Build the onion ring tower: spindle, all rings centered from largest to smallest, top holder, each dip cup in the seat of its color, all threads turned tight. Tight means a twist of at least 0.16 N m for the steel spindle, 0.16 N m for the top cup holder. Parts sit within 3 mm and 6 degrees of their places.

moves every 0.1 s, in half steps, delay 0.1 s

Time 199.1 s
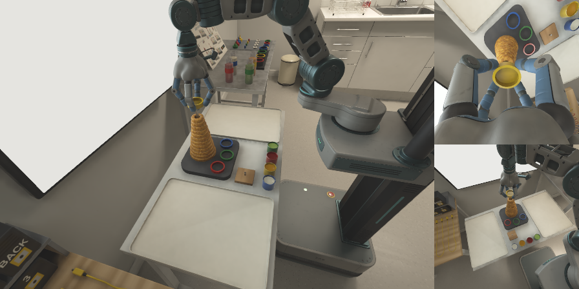C542 R474588405500600499477499403052t500465658i536500657m500536658r465500658e545523419

R501502498499610497500i489501496m501488496r511501496
R501504498501610498500i489501496m501488496r511501496
R501502498501610498500i489501496m501488496r511501496
R500502500499608497500i489501497m501488496r511501497
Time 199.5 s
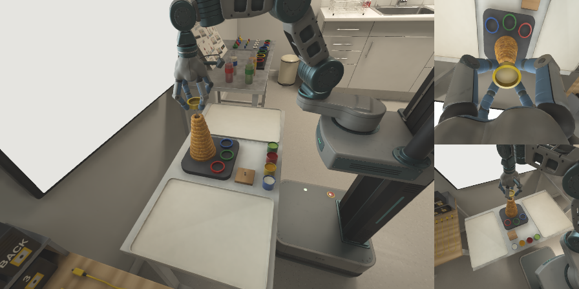C542 R475589405500600499414499449052t500465658i536500657m500536658r465500657e546521416

R498502499498608499500i489501497m501488496r511501497
R500502500500610500500i489501497m501488496r511501497
R500502500499610497500i489501496m501488496r511501496e499496496
R498502499499610497500i489501496m501488496r511501496
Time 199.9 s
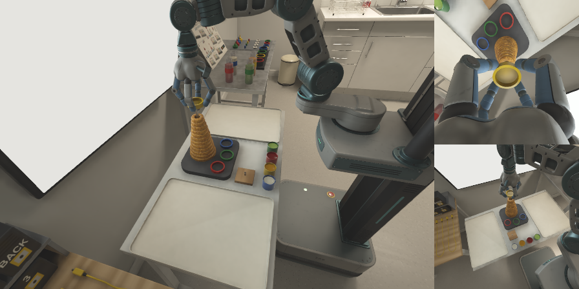C542 R475589405500600499403500526052t500465657i536500657m500536658r465500657e546519414

R498502499499610497500i489501496m501488496r511501496
R499502497500610500500i489501496m501488496r510501497
R500502500500610500500i489501497m501488497r511501497
R500502500498610499500i489501497m501488497r511501497
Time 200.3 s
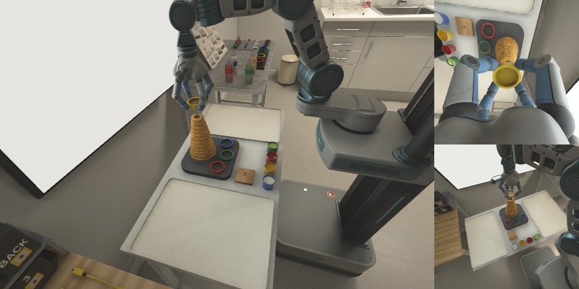C542 R475589405500600499451501587052t500465658i536500657m500536658r465500657e546518412

R498502499499610497500i489501497m501488497r511501497e499500496
R498502499499610497500i489501496m501487496r510501497
R500502500501610498500i489501496m501488496r511501497
R500502500500610500500i489501497m501488496r511501497
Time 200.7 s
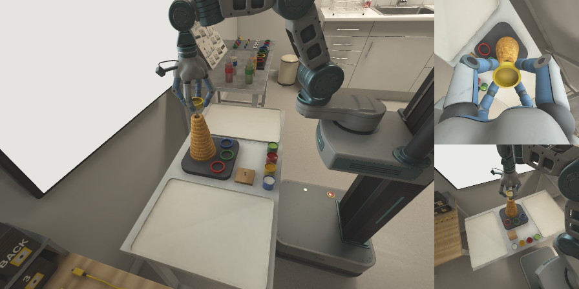C542 R474589405500600499529501596052t500465658i536500657m500536658r465500657e546518410

R500502500500610500500i489501497m501488496r511501497
R500502500499610497500i489501496m501488496r511501496
R498502499499604497500i489501496m501488496r510501496
R500502500500566500500i489501496m501488496r510501496
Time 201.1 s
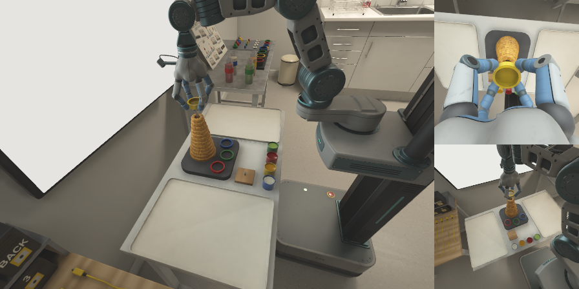C542 R474589405500600498589500546052t500465658i536500657m500536658r465500657e546517407

R500502500500526500500i489501497m501488497r510501497
Ri489501497m501488497r510501497
Ri489501497m501488497r510501497
Ri489501497m501488496r511501497
